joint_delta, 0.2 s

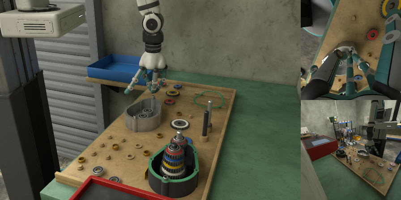R joints 4 42 122 1 16 34, 475 -24 110, 0 0 -100, 78 -63 0, 3, tips 0 -8 146, 108 -35 133, 7 8 147, -8 6 150, -107 -35 135. Torso joints 836. Base. Camera 527 -1002 527, -6 90 -43, 100 6 0

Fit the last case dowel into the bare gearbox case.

R501499499500502499516t500490501i504499497m504507499r497509497l494498495 B500500500
